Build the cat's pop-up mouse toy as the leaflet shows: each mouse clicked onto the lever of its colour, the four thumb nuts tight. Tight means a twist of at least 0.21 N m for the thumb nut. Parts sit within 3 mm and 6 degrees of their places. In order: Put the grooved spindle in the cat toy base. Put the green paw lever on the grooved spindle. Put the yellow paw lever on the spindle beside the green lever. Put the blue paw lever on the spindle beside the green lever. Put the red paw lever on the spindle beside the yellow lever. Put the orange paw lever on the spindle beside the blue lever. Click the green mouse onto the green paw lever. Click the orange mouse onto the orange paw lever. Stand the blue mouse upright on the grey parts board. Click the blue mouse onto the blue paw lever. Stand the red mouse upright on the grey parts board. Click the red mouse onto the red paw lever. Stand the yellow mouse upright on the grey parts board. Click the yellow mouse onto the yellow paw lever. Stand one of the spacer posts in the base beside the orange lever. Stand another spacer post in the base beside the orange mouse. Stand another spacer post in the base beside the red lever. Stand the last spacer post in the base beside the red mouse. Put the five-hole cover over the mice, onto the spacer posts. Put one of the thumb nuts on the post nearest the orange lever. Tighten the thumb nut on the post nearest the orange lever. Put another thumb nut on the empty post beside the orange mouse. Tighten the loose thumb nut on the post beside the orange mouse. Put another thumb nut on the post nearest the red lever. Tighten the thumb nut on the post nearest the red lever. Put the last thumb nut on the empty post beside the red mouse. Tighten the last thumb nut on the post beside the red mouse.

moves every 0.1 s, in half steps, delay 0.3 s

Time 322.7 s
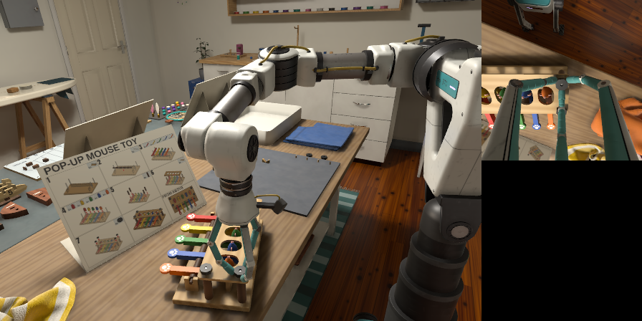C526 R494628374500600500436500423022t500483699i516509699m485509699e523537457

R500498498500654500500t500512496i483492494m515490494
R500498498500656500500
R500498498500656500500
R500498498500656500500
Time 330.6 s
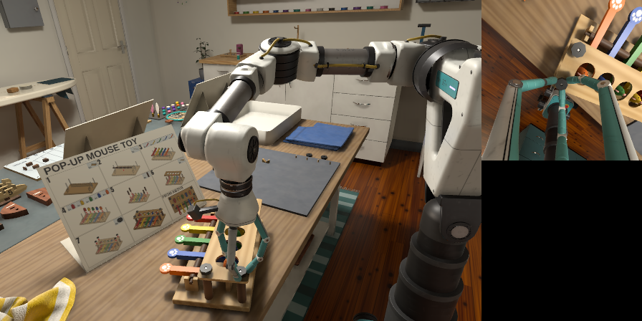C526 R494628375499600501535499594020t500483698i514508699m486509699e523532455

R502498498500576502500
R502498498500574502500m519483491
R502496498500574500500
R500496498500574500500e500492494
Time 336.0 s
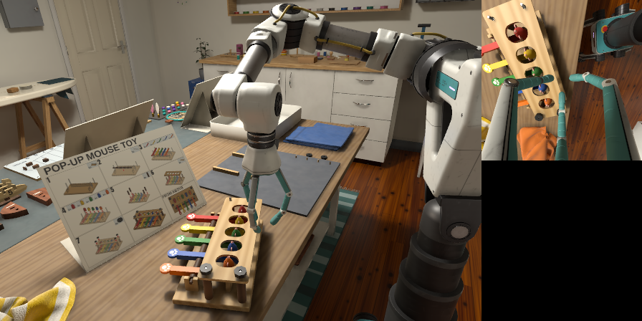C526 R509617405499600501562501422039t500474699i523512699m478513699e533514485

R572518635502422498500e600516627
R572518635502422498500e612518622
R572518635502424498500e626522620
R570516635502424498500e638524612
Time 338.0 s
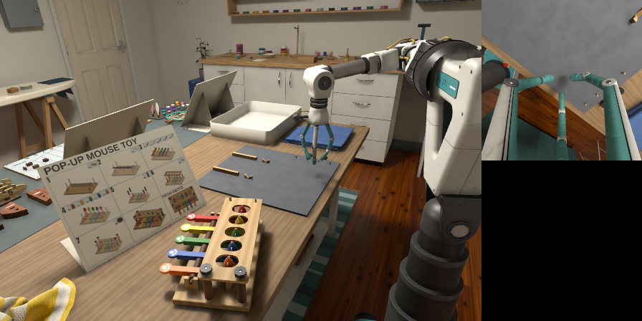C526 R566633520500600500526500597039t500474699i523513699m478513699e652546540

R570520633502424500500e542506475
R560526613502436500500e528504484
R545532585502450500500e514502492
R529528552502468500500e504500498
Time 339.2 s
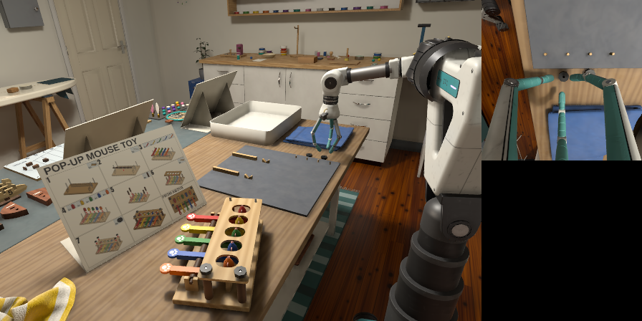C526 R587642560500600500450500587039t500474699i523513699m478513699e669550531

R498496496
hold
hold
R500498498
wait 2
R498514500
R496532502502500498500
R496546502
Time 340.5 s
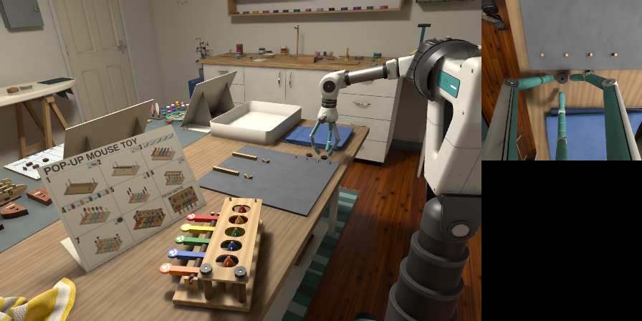C526 R586647561501600500450500587039t500474699i523513699m478513699e667549532

Rt500501500i499500500m501499500
Rt500505498i493496498m507496498
Rt500502500i499499500m502499500
Rt500503501i498498501m503498501
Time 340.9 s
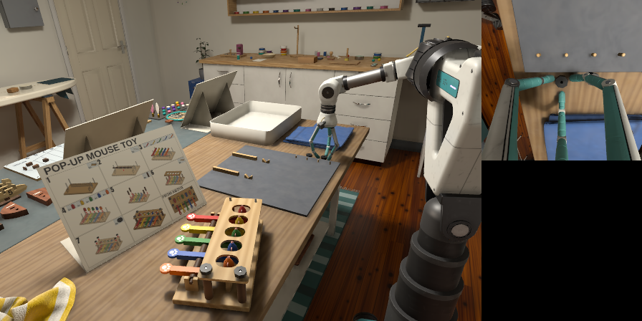C526 R586652561501600500450500587033t500478699i520512699m480511699e666550533

Rt500497501i503501501m502499501
Rt500502499i496498499m504498499
Rt500508498i490494497m509495497
Rt500513497i485492495m513492495
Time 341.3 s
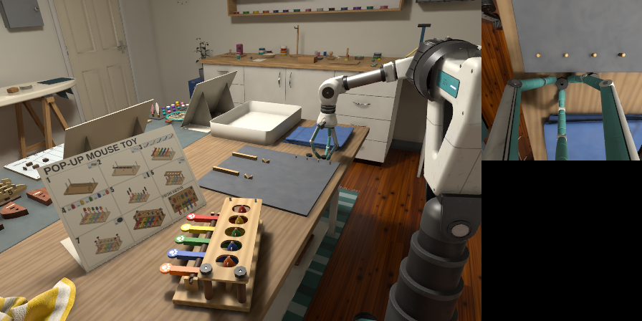C526 R586652561501600500450500587026t500481699i518510699m484509699e666550533

Rt500511497
R502482496i487491495
R502458496t500509497m513493495
R488434480500494500500
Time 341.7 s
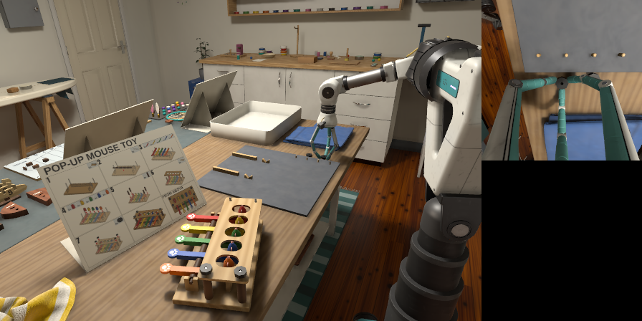C526 R586652561501600500450500587022t500482699i516510699m487508699e666550533

R461420453500482500500e490494506
R431426421500470500500e468492518
R411442399500462500500e442486531
R400460385500458498500e423482539
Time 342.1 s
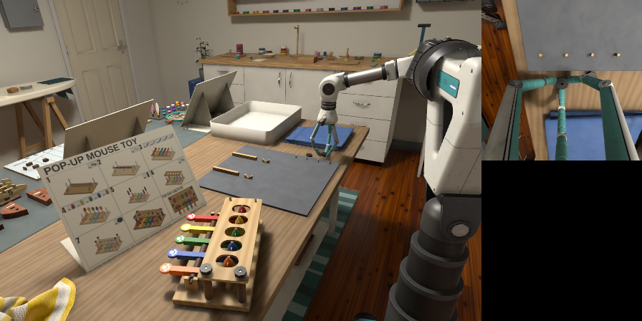C526 R586647561500600500450500587021t500483699i516510699m487507699e667549532

R396470377500456498500i486492495m512494495
R394476375500454498500
R394478375498454500500
R394478375498454500500
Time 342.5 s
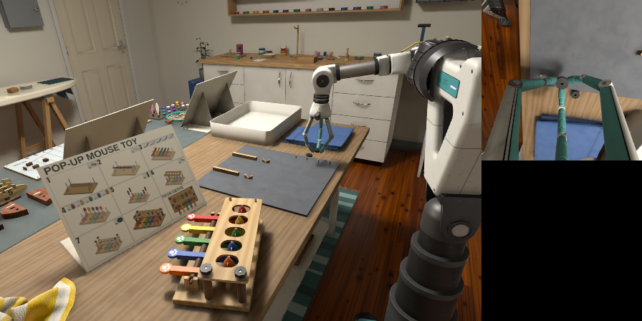C526 R572637546500600501434500575021t500483699i516510699m487507699e659547536

R394478375498454500500
R394476373498454500500
R396478373498454500500
R394476373498454500500
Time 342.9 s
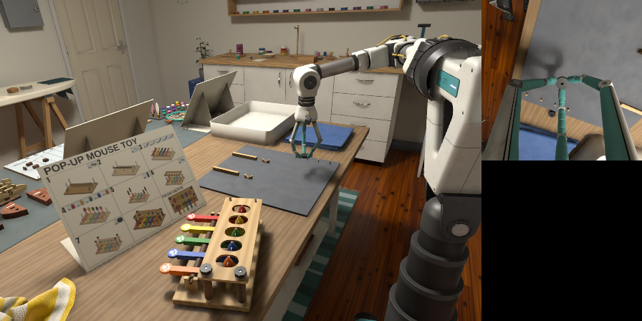C526 R555633526501600501417500556021t500483699i516510699m487508698e639541544

R396478375498454500500i486491495m512495496e342464482
R394478375498454500500e342464468
R394476375498454502500
R394476375498454502500
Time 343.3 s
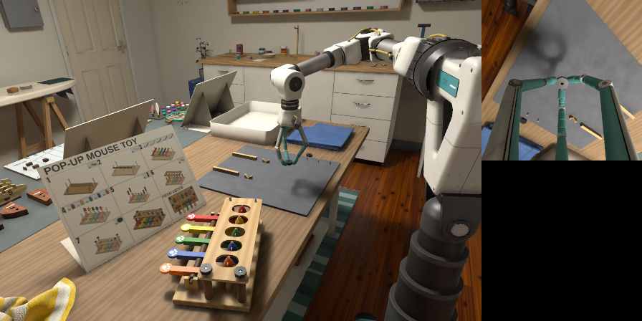C526 R537630506502600501405501532021t500483699i516510699m487508698e612535545

R396476375500454502500
R396478375500454500500e363486428
R396478375500454500500e367490418
R394478373498454500500e377494412
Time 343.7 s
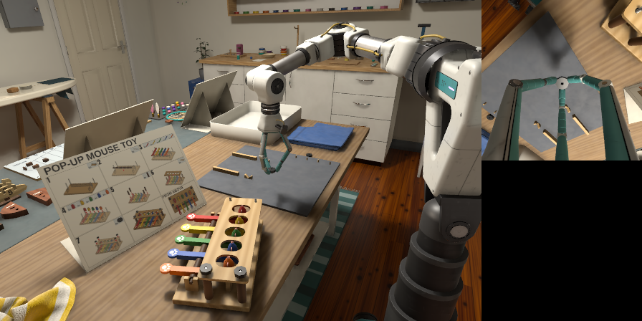C526 R519626486502600501400502506021t500483699i516510699m488508698e584529539

R396482375498454500500e385502406
R406490387498458502500e403502409
R429506409498466502500e425512425
R451512439498478502500
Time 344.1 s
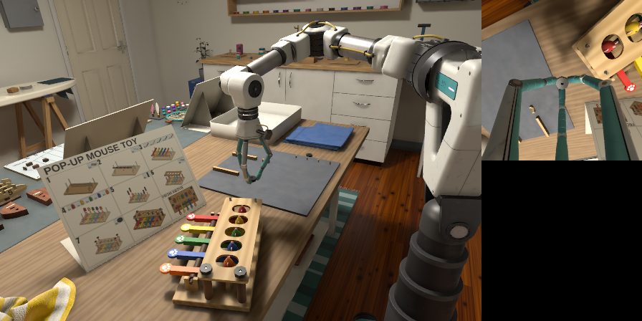C526 R501623466502600501402502479021t500483699i516510699m488508698e561527525

R476512468
R490502488500496502500
R500498496
R502498498500500502500i485492495
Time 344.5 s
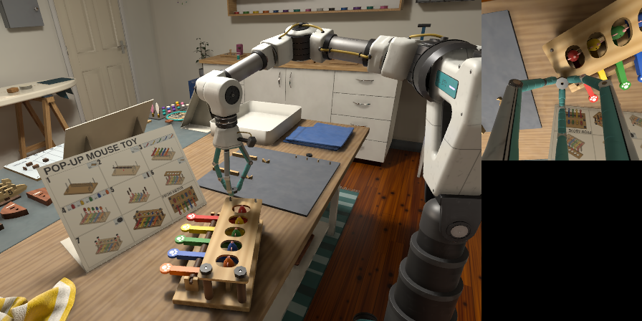C526 R488623450502600501409503460021t500483699i516510699m488508698e546528511

hold
hold
R504502498
R504506498498500502500
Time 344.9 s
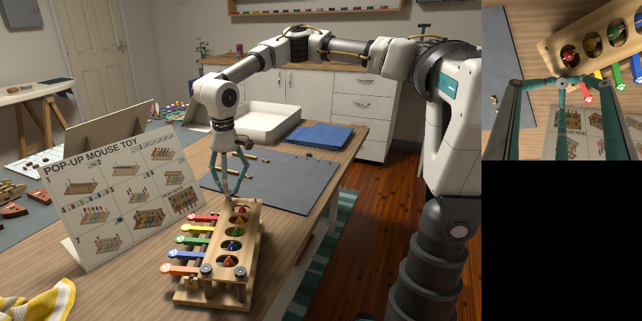C526 R486624448502600501409502458021t500483699i516510699m488508698e545528510

R504510498
R502512498
R502512498
R502512498
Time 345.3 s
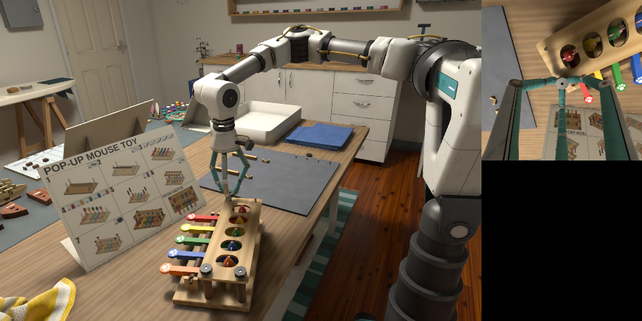C526 R486625448501600500409501458021t500483699i516510699m488508699e545528510

R502510498
hold
R502498498
hold
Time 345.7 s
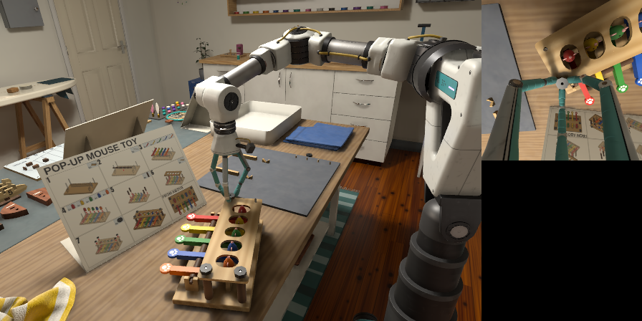C526 R487627449501600499409500458021t500483699i516510699m487508699e546530511

hold
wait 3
R504498498500548500500
R504498498500598500500t500511497i482489493m515493495
R506498498500636500500m516493495
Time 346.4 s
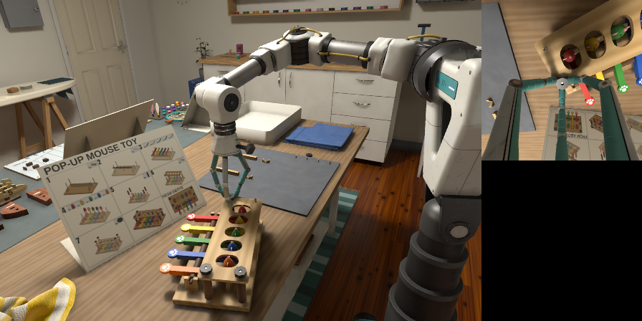C526 R486627449501600499409500458021t500483698i516510699m487508699e546530511

R506498496500650500500i481489493e500486498
R506498496500654500500i482490493
R506498494502654500500m515492494
R506498494500654500500
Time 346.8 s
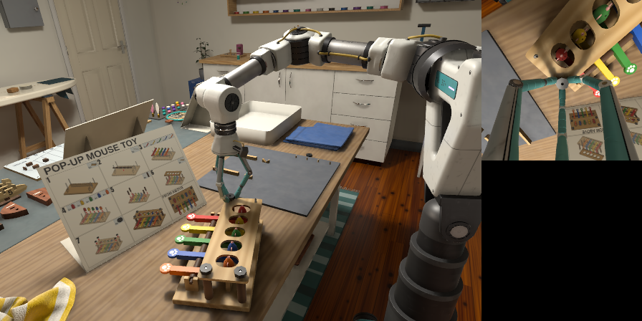C526 R487627449500600499400500499021t500483698i516510699m488509699e546530511

R504498494500654500500
R504498494500656500500e498490496
R504498494500656500500
R502498494500656500500
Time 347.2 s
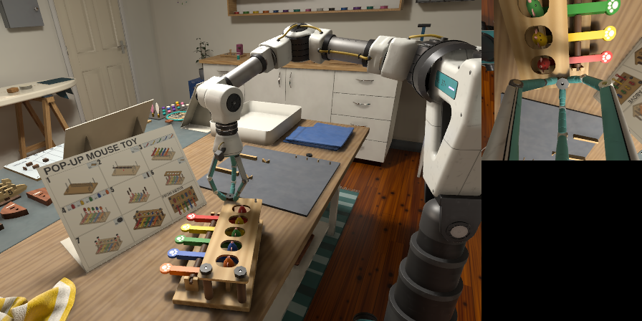C526 R487627449500600500435500576021t500484698i516510699m488509699e546527510

R502498494502656500500e496482490
R500498494502656500500i480491493
R500498494502656500500
R498500494500654502500
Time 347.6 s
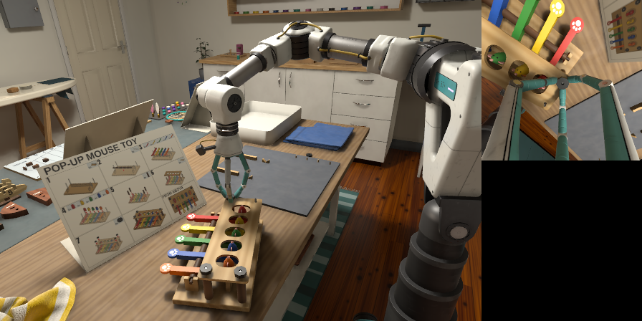C526 R488627448500600500518500598021t500484699i517510699m488509699e545525510

R498498496500654502500e494488492
R498498496500654500500
R498498498500656500500
R498498498500656500500e496482488
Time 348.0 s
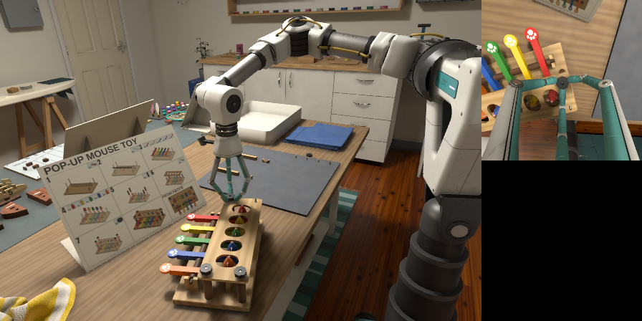C526 R487627447500600501588500548021t500483699i517510699m488509699e544522507

R500498500500656500500
R500498500502656500500i479491493m514492495
R500498500500656500500
R500498500500656500500e500506502
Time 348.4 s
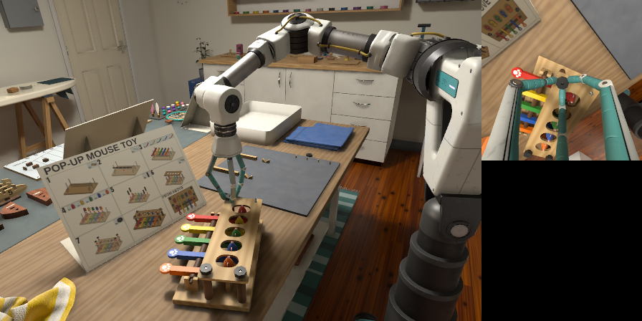C526 R487628447500600501593500463021t500483699i517510699m488508699e543520506

R500498502500654500500
R502500502500654500500i481491493m516494494
R502498502500646500500t500509497i486493495m512495496
R502498500500606500500t500503499i495497499m504498499
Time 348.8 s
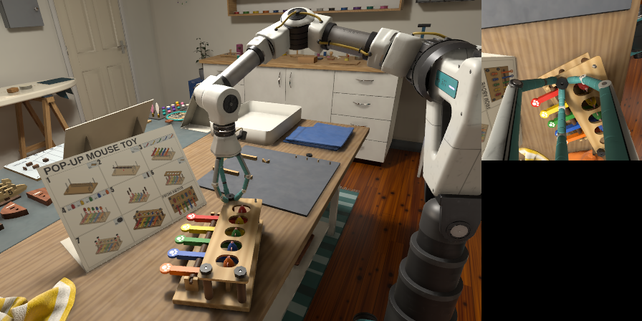C526 R486627448501600501530500405021t500483699i515510699m487508699e543517504

Rt500499500i501500500m499500500
R502498498500524500500t500498500m499500500
R502498496500500500500t500498500i501501500m499500500
R504498496500454500500t500498500i501501500m498501500
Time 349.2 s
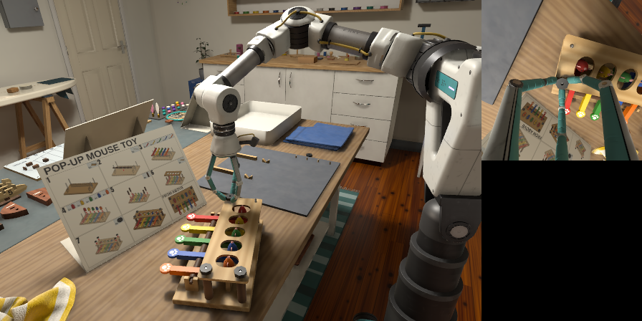C526 R486628448501600500452500412022t500483699i516510699m487508699e543516504

R504496496500404500500t500496500i504502500m495503500
R504494498500366500500i503501500m494504500e504516512
R504494498500350502500t500497500
R504494496500346502500i501500500m498501500
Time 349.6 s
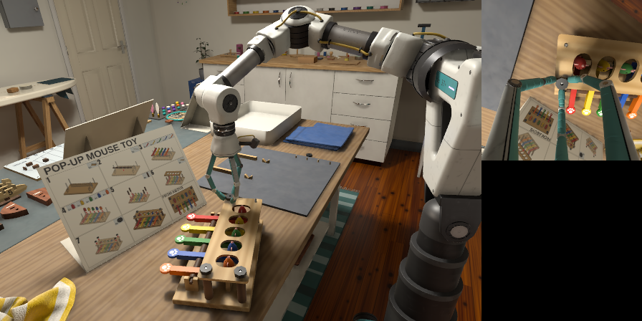C526 R486628448501600500449500414026t500480699i518511699m484509699e543516504

R504496496500344502500
R504496496500344500500
R504498498500344500500e502522510
R502496498500344500500
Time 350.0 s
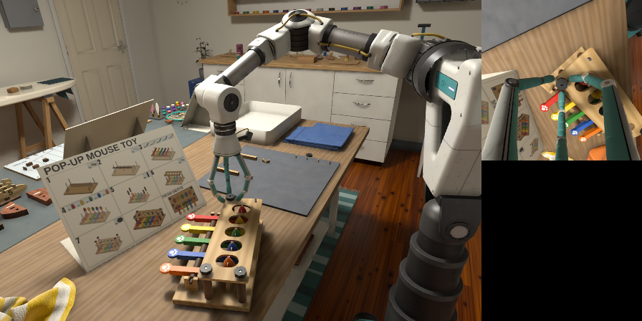C526 R487627448501600500526500403036t500476699i521512699m479513699e544519506

R502498498500344500500
R502498498500344500500e502514506
R500498498500344500500
R500496498500344500500
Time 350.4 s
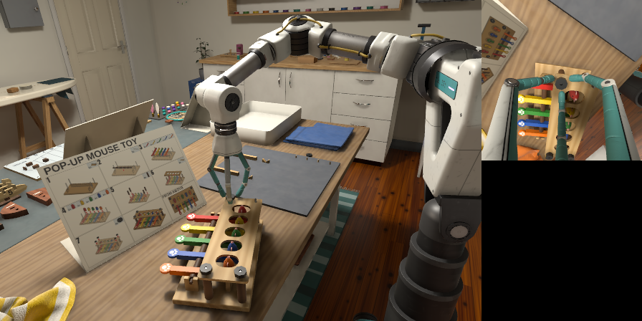C526 R487627448500600500591500459036t500476699i521512699m479512699e545522508

R502498498500344500500
R502498498500344500500
R502498498500344500500
R502498498500344500500e502514506
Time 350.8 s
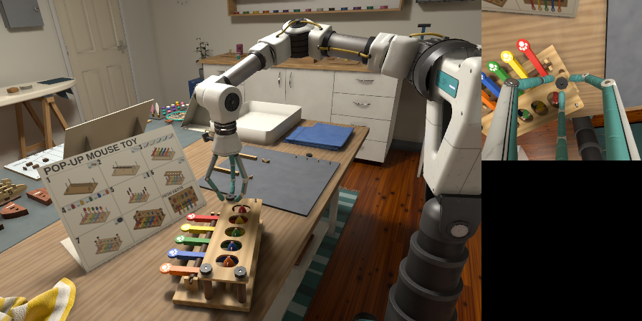C526 R487627448501600500589499545036t500476699i521512699m479512699e545524508

R502498498500344500500
R500498498498344500500
R500496498498344500500e502510504
R502498498500344500500
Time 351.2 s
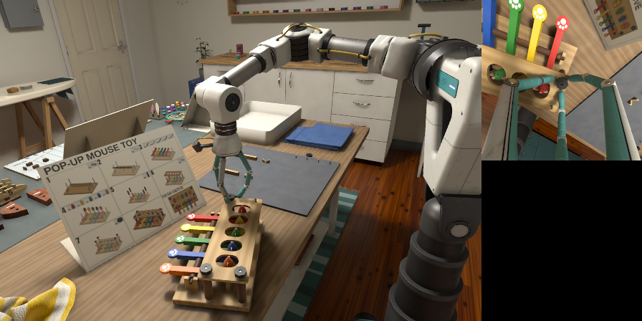C526 R487627448500600501521499598036t500476699i521512699m479512699e545527509

R502498498500344500500
R502500496500344500500
R502500498500344500500
R502500498500344500500e500510502
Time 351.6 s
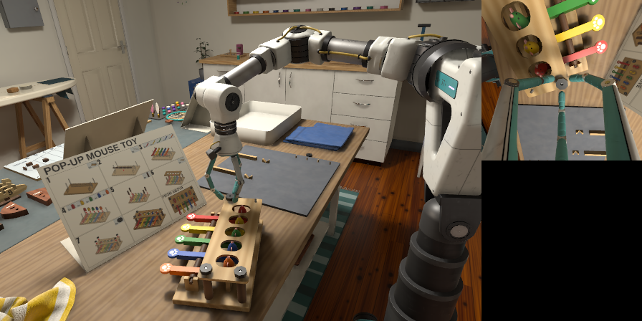C526 R487627448500600500437500578036t500476699i521512699m479512699e545528510

R502500498500352500500t500501500i498499500m502499500
R500498496500392500500t500507500i496498500m504497500
R500498496500440500500t500509500i496498500
Rt500504500i496498500m504498500
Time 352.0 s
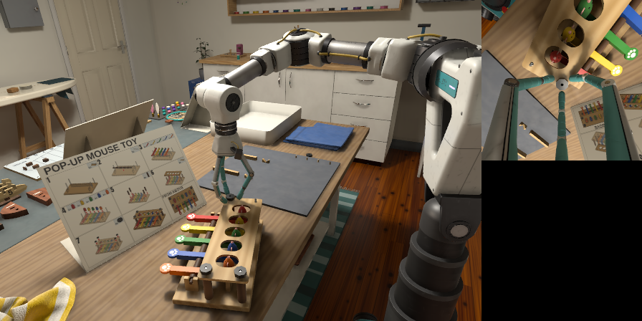C526 R487627448500600500400500500036t500476699i521512699m479512699e546531511

R502498498t500499500i496498500m504498500
Rt500499500i500499500m501500500
Rt500506499i494496498m507496498
Rt500511497i488493495m513493495
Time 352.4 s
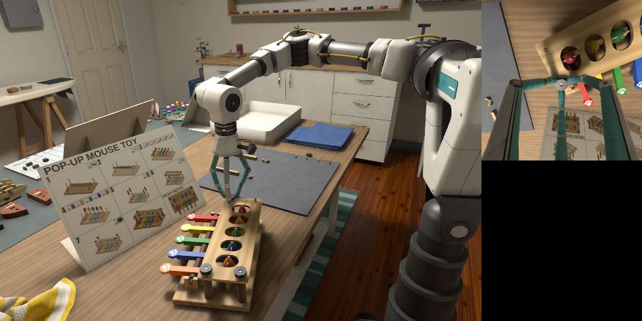C526 R487627448500600500411500454025t500482699i516510699m483510700e545531511

Rt500514495i483490493m518490493
Rt500513496
Ri485490494
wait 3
R504496498
hold
hold
R502498498500548500500
R502498498500598500500
R502498496500636500500m515488493e498496498
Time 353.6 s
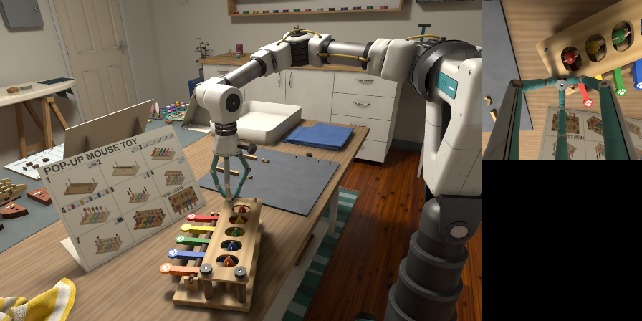C526 R487627448500600500411500454021t500484699i514510699m485510699e546531511

R502498496500650500500
R502498496500654500500
R502496498500656500500e500490498
R502496498500656500500
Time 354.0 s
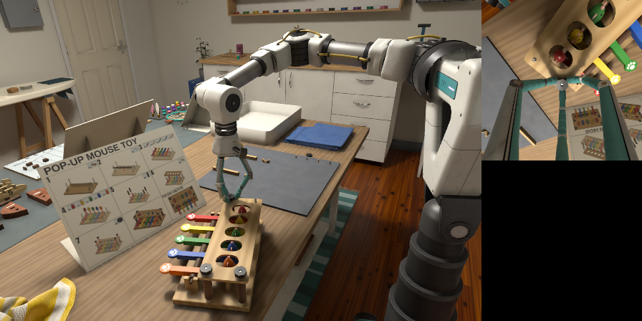C526 R487627448500600500400500505021t500484699i515509699m486510699e546531511

R502498498502656500500
R502498498502656500500i484491494m514488494
R502498498502656502500e498490496
R502498498500656502500
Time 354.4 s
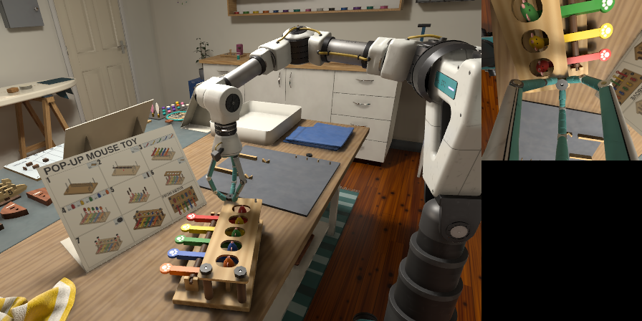C526 R487627448500600500441500581021t500484699i515509699m486510699e545529510

R502498498500656502500e500488498
R502498500500656500500i483492494m513487494
R502498500500656500500
R502498498500656500500e498484494
